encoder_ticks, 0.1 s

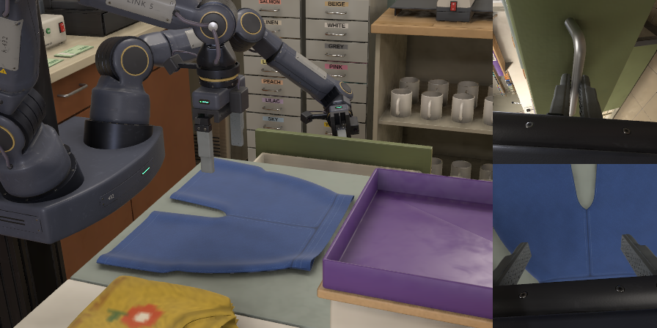R joints -11 26 2 88 -21 71 21, 484 -172 300, 0 0 -100, 0 100 0, 110. L joints 56 71 21 50 30 82 -45, 537 398 77, 34 -88 -32, 0 34 -94, 10. Torso joints 467. Base. Camera 969 -1169 760, -37 84 -40, 92 39 -4
1917,2346,2066,3054,1805,2859,2285,110,2681,2852,2287,2621,2384,2982,1535,10,467,0,0,2048

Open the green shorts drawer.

1917,2346,2066,3054,1805,2860,2285,110,2686,2856,2286,2605,2383,2990,1534,0,467,0,0,2048
